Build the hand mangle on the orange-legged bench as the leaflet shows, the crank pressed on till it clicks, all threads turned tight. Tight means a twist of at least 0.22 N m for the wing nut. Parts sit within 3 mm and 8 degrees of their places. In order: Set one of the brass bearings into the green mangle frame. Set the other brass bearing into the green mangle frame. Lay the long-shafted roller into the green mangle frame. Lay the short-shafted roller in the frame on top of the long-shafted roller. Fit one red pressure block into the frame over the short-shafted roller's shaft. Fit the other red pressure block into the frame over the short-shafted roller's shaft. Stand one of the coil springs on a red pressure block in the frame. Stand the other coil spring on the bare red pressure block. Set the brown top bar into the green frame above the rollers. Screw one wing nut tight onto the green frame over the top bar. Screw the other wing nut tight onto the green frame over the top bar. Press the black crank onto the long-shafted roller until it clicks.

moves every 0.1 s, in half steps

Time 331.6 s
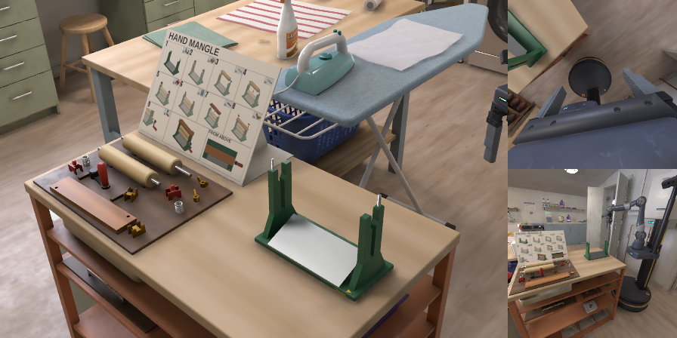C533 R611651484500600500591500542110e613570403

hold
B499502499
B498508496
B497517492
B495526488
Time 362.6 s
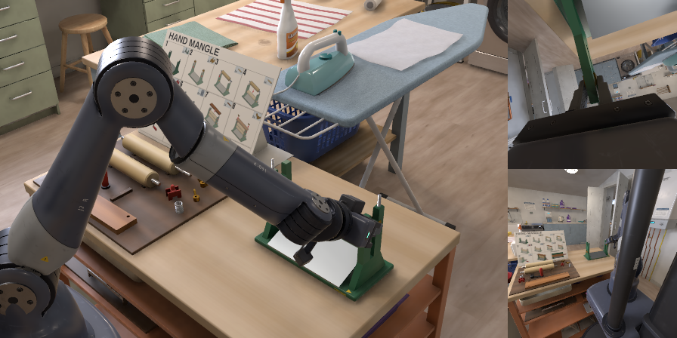C533 R548684475558556559429499571021e459587432

R498560500
R498550500
R498538498
R498526500
R498512500
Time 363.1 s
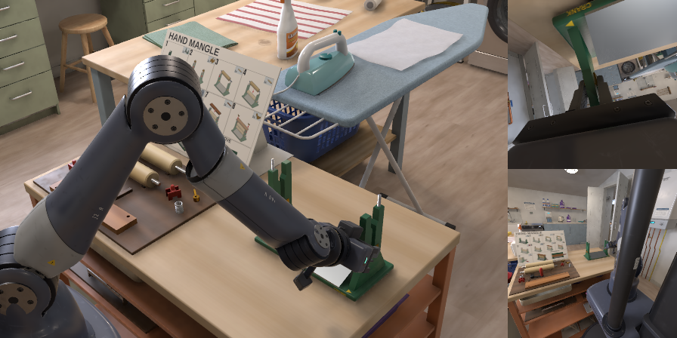C533 R547697475558556559429499571021e467593434

R500502500500500500510
hold
hold
hold
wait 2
R484486486
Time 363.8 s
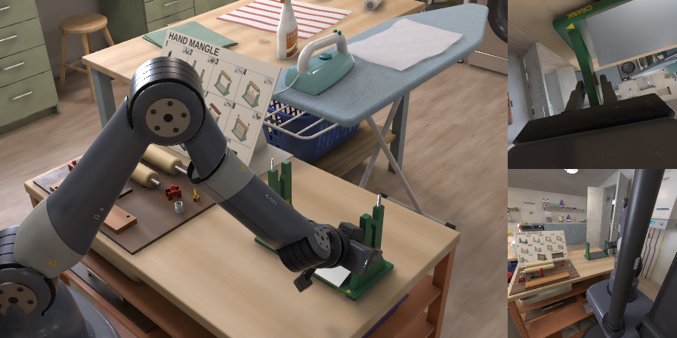C533 R548697475558556559429499571031e468594434

R468472470
R452458458
R438450456500504502500
R422448470500514508500
R408454492500522514532
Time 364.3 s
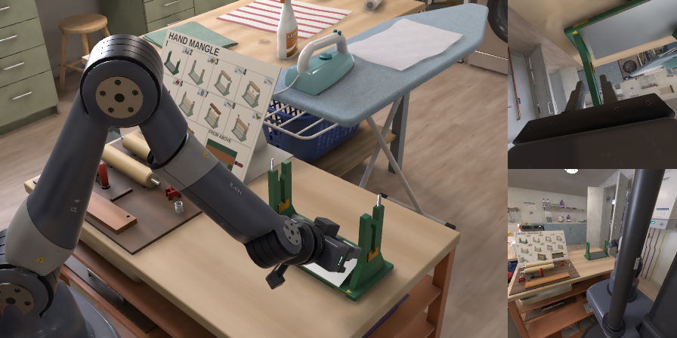C533 R534686466560557556433498574031e453582429

R402468521500522516500
R404480545500518518500
R406486560500516518500
R408488562502514518500
R406490564502514518500
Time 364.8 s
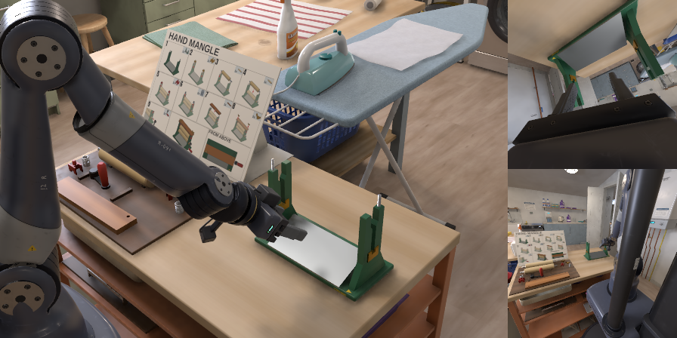C533 R508680477559566546448488584063e428572434

R408492564502514518500
R412492562502514518500
R416494560502514518500
R418496564502514518500
R420500572500516520500
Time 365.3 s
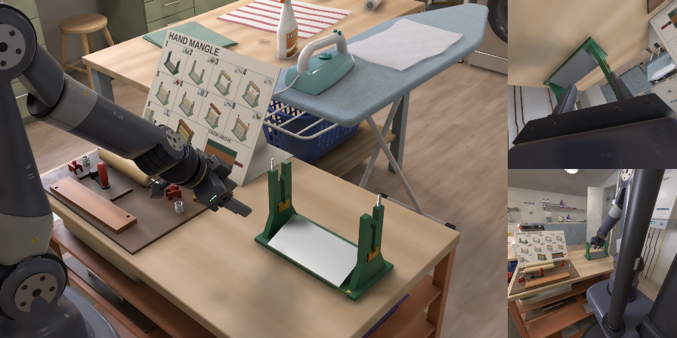C533 R484677494554575539463479591063e414569433

R426506582500520522500
R434510586498522522500
R440512590498524522500
R446514590498528522500
R450514588496530522500
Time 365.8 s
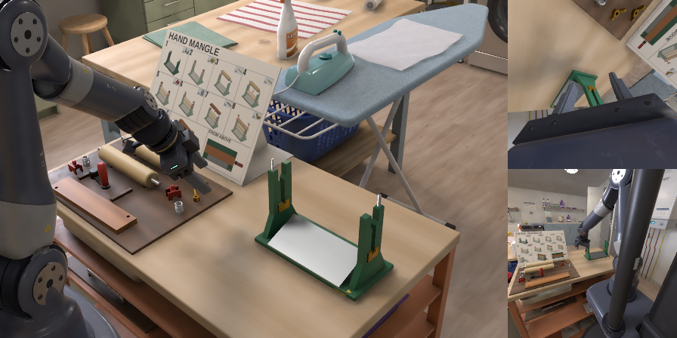C533 R467680517545585526489476597063e415571446

R454512586496530522500
R456512580498530520500
R456512578498532518500
R456512578496532518500
R458512578496532518500
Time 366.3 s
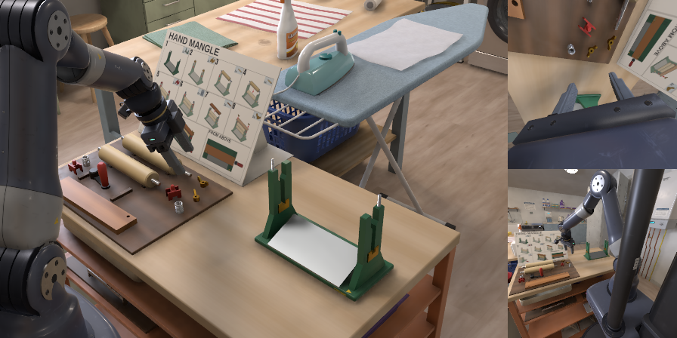C533 R454683539534593510522481596063e416579467

R458512578498532520500
R456512580498532520500
R454512584498532520500
R450514588498530520500
R448514590500528520500
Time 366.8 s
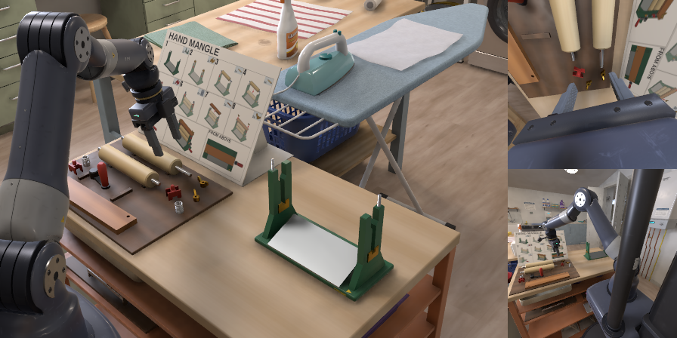C533 R441687562518598499552491585063e417594487

R448512592500526518500
R452512584502520516500
R456512578504516516500
R464512566506512512500
R472514554506508508500
